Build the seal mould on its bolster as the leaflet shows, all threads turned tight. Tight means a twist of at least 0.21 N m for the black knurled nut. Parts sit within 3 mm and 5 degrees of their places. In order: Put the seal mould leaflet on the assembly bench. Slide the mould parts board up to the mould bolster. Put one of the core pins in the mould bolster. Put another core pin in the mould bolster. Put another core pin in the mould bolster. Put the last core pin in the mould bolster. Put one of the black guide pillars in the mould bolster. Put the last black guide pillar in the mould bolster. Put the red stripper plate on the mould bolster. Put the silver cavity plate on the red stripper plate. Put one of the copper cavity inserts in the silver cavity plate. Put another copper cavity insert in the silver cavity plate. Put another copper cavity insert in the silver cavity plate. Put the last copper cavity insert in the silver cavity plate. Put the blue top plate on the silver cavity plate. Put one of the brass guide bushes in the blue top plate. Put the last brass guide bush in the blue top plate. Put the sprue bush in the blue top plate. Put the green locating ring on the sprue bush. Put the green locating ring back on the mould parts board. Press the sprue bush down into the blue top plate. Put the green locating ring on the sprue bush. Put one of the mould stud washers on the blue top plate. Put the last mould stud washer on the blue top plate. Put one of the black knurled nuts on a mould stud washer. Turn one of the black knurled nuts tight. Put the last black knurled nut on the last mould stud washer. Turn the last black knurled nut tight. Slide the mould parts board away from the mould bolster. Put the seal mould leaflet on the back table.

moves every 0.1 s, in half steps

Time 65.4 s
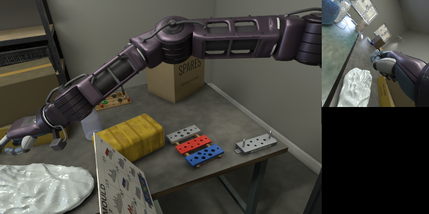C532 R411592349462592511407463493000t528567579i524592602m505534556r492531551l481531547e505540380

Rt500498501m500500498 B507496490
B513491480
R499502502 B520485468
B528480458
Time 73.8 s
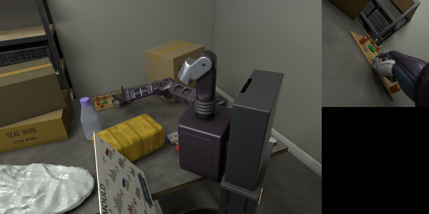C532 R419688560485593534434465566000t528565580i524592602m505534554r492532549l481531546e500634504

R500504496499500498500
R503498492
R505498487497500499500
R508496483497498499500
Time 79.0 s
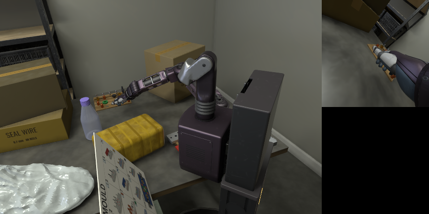C532 R430676535484598509425482564000t554580567i519568588m504570594r489565589l473557576e520617514

R456514553508500527500
R455516555509500529500
R454516554509500531500
R455516555511500530500
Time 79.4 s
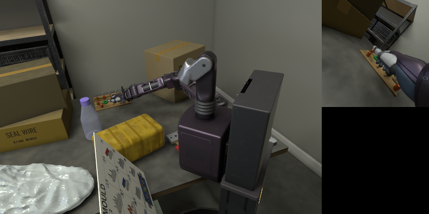C532 R420679547464592515431463562000t554580567i519568588m504570594r489565589l473557576e516626513

R456518553510500526500
R459520549506500519500
R468522541
R477516528
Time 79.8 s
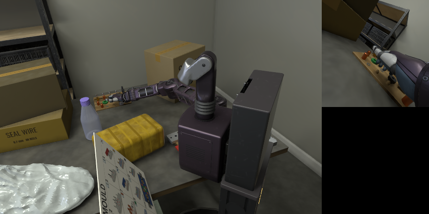C532 R412684556455588517435455561000t554580567i519568588m504570594r489565589l473557576e506636508

R484504518502500504500
R489496509
R495496504
hold
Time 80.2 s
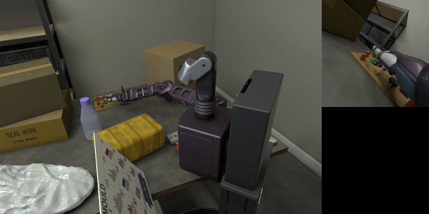C532 R410684559454587518435453560000t554580567i519568588m504570594r489565589l473557576e500637503

hold
hold
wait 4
R499504498504502498500
R497508499506504495500
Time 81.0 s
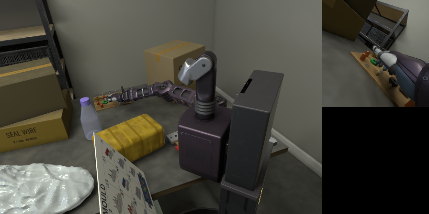C532 R410685559454587519436453560000t554580567i519568588m504570594r489565589l473557576e499637503

R497512499507506492500
R498510501507506492500
R499512498506504493500
R499512498505502496500
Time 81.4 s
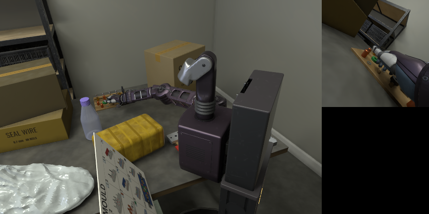C532 R410687559460588524435454561000t554580567i519568588m504570594r489565589l473557576e496639500

R501512497
R501510497
R502506499
R501504497
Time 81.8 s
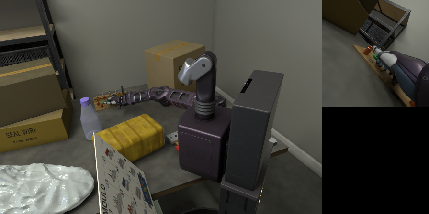C532 R409690559460588525435453560000t554580567i519568588m504570594r489565589l473557576e495641499

R505504491499502498500
R507502486
R508500483497500499500
R506500480495498498500
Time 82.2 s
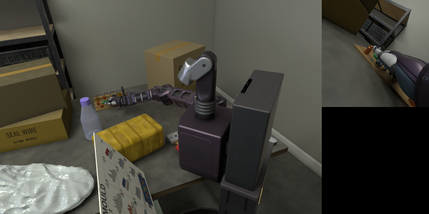C532 R411690558461589525435454561000t554580567i519568588m504573594r489566589l473557576e498640502

R509498467491498495500m501497499
R512498458489496494500
R515496450486496493500m500494499
R517496446486496493500
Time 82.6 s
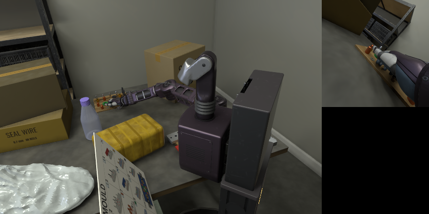C532 R413689551464592518433461563000t554580567i519568588m505574593r488568589l473557576e504636506

R518496443486496493500m499494499
R518496443483494492500m499493499r501497500
R518496443485494491500
R518496443486494493500m499493499r502497499
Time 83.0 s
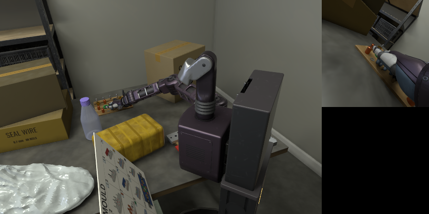C532 R416688542468594509430470564000t554580567i519568588m505572593r488567589l473557576e509630510

R517498444488496492500
R517498446488496492500
R516498449489496494500m499494500r502498500e513480505
R514498452491496495500m499494500
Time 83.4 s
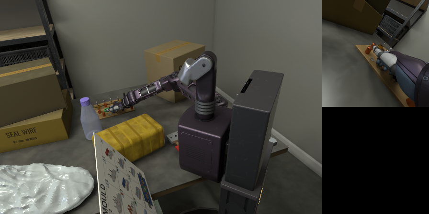C532 R420688531472596500426479564000t554580567i519568588m505571593r489565589l473557576e513627511

R511500462494496496500
R508500470
R506500480497498499500
Rr502500500
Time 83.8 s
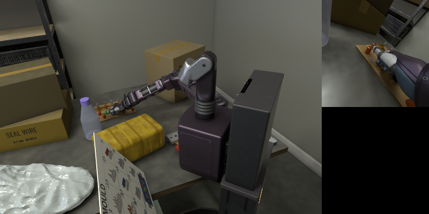C532 R422687526474596497425482564000t554580567i519568588m505570593r489565589l473557576e514626512

hold
Rm498495500
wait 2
R498492496r502500499
R498480501r502501499
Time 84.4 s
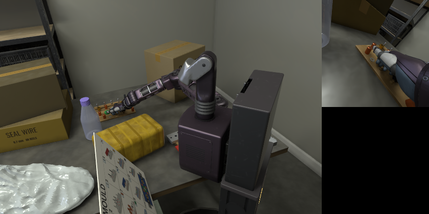C532 R422687526474597496425482563000t554580567i519568588m504570594r489564588l473557576e514625512

R502456504
R505438502499502498500
R511444504500512491500m500501500r500500501
R513458505501520482500m501504500r499500501
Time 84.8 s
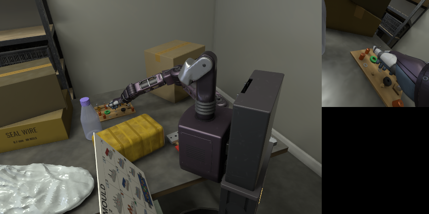C532 R423677527478598497428486567000t554580567i519568588m503567593r491566589l473557576e516620512

R518466505501522478500
R520466506501522478500m501503500r499500500
R521466508502524479500r499500500e485464485
R520468506500522480500
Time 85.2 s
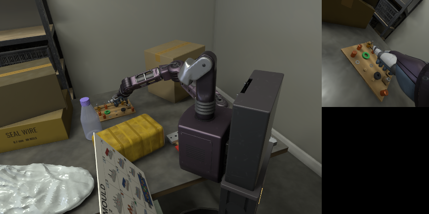C532 R428670529493600500438496579000t554580567i519568588m504571593r489566589l473557576e513613510

R515474504500518485500
R512482501501512488500
R507490501501506493500
hold
